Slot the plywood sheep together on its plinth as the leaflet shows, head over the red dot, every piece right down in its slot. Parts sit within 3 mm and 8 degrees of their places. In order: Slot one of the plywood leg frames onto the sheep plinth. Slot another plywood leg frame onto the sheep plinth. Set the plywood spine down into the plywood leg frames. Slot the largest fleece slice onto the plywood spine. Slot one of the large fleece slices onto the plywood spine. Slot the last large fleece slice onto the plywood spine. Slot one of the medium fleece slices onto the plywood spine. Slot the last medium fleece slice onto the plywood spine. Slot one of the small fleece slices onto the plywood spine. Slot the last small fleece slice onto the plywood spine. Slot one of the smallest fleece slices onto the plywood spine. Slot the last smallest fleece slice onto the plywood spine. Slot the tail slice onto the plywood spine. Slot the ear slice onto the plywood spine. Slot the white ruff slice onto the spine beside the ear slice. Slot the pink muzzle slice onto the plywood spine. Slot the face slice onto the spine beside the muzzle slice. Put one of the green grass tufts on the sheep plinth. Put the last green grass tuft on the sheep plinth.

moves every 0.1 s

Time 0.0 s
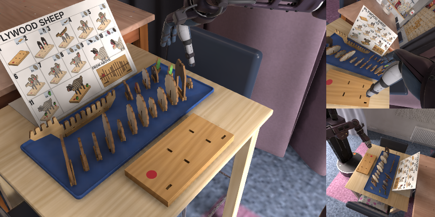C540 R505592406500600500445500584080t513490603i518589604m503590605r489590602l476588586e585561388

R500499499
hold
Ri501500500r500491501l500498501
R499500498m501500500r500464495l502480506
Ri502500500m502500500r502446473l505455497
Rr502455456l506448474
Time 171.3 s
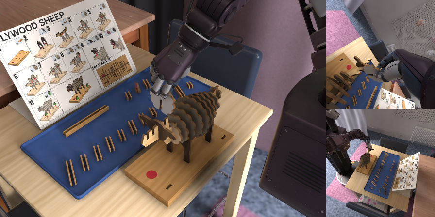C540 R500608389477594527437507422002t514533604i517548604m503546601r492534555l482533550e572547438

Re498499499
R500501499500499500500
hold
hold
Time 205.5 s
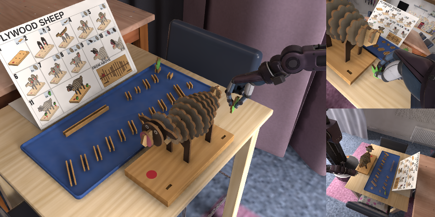C540 R552654435474594477414488550002t513533604i519548604m503547603r492534555l482533550e644600411

R511497457502508504500
R490500457502508503500
R473507468502506503500
R466514480501504503500e468496519
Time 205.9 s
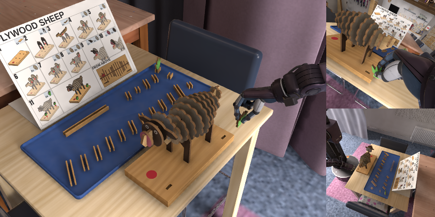C540 R550655419467593484421482559002t513533604i519548604m503547603r492534555l482533550e648602409

R471517494500502502500e468498518
R480516503e476499512
R490509504
hold
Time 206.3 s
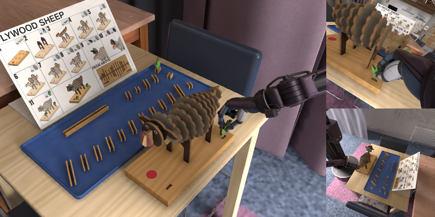C540 R541661419465592484422481560002t513533604i519548604m503547603r492534555l482533550e638601415

hold
R500500499501501500500
hold
hold
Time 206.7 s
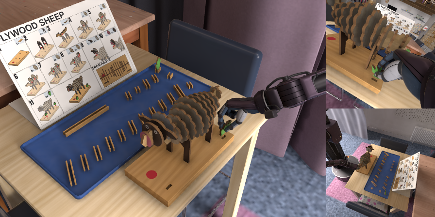C540 R541661419465592485423480561002t513533604i519548604m503547603r492534555l482533550e638601415

hold
hold
R500500500
R500500501
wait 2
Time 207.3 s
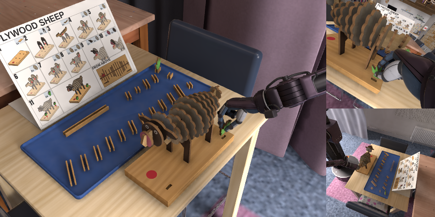C540 R541661419465592485423480560002t513533604i519548604m503547603r492534555l482533550e638601415

hold
R500500499501499502500
R500500499502498503500
R500500499503497504500
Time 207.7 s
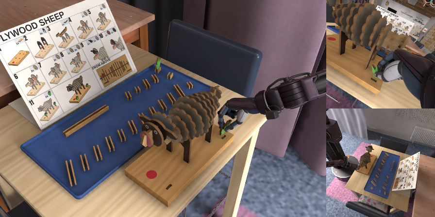C540 R541661419462592486422477559002t513533604i519548604m503547603r492534555l482533550e638602414

R500500499503497505500
R502502498502497504500
R503503496501498502500
R503503496
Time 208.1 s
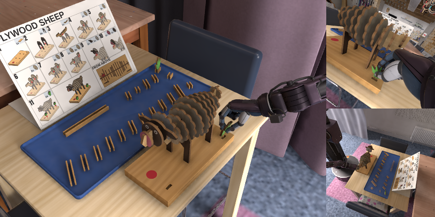C540 R542662418459590487422472555002t513533604i519548604m503547603r492534555l482533550e640603413

R503503496
R503503496
R503502496
R502501497
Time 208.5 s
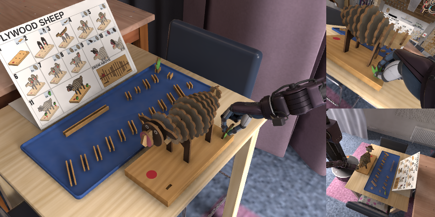C540 R543663417459590487422472555002t513533604i519548604m503547603r492534555l482533550e641604413

R501501498
hold
R500500499
hold
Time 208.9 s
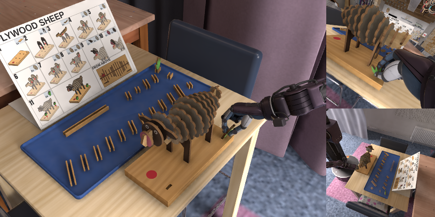C540 R544663417459590487422472555002t513533604i519548604m503547603r492534555l482533550e642604413

hold
R499500500498499496500
R498500500495497492500
R497499501493496489500
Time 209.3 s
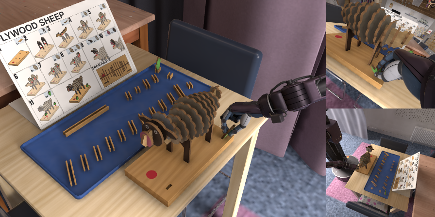C540 R543663417466592482418480554002t513533604i519548604m504547602r492534555l482533550e640603413

R497499501493496488500
R497499501492497487500e486489506
R497499501491497487500
R497499501491498488500e486496505
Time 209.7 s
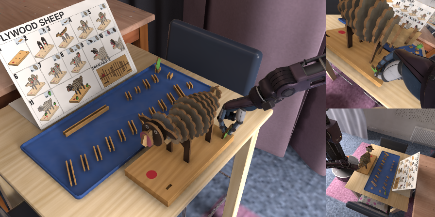C540 R543663418483594470414501551002t513533604i519548604m503547602r492534555l482533550e634598416

R497499501493499491500
R498501500495500495500
R499502499m500497499
Rt500510497
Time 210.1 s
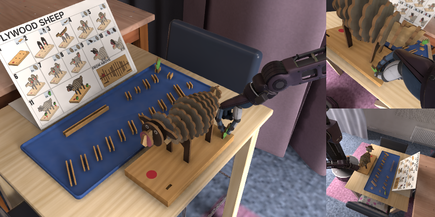C540 R542663418489593464415510551002t514533604i519548604m503547602r492534555l482533550e630597417

R500501499
Rt499510497
hold
hold
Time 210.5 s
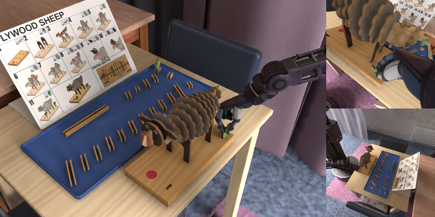C540 R542663418489593464415510551002t513533604i519548604m503547603r492534555l482533550e630597417

R499502499502504502500
R497505500503508504500
R498507501504508505500
R498507500504506505500
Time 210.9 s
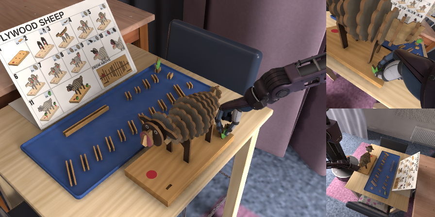C540 R541666419481593470419503559002t513533604i519548604m503548603r492534555l482533550e631599417

R499505499502503504500
R499502499501501502500t501509497
hold
Rt502509497
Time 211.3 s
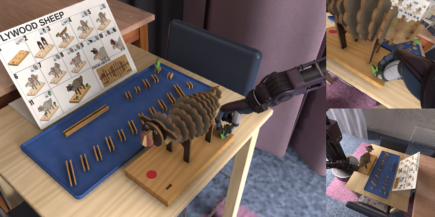C540 R541666419478593471420500560002t513533604i519548604m503547603r492534555l482533550e632600417

Ri500496499
Rt501505499i500498500m500499500
Rt499500500i499500500m500501500
Rt499498500i500502500m500502500
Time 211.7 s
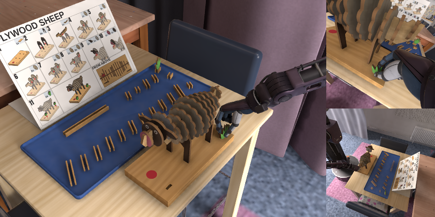C540 R541666419478593471420500560003t513532605i519549604m503548603r492534555l482533550e632600417

Rt499496500i500504500m500504500
R500498499i500504500m500504500
R501496499i500502500m500501500
R501491498t500495499m501501501
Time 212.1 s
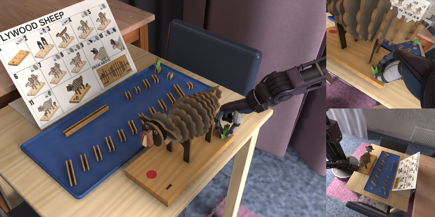C540 R541665419478593471420500560010t513529605i519552604m503551603r492534555l482533550e632600417

R502484497501500501500t500495500i501501501m501501502
R504481495504500504500m501503502
R507483493507500509500t500498500m501502501
R510485492510500512500i501501501
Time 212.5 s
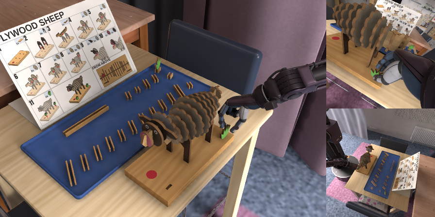C540 R543658417470593478421489560016t513524605i520553605m505554605r492534555l482533550e638600414

R513486492512500513500i500501500m501501500
R518488502511499510500
R526491519507497502500
R523494534505496496500
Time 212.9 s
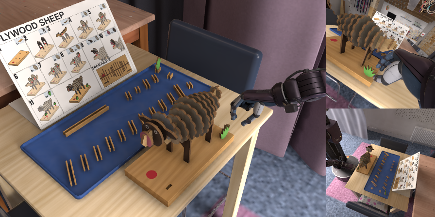C540 R552654422462592490421474556017t513524604i520554605m505554605r492534555l482533550e650603408

R508495542504495492500
R486496539504495491500
R467496532503495491500
R456496525503496492500e449485524
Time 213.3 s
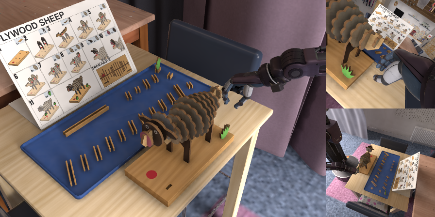C540 R545653437474596491415482549017t513524604i520554605m505554605r492534555l482533550e642600412

R452496522503496493500e444484521
R451496521504496493500
R451497521504497493500
R454497520503497493500
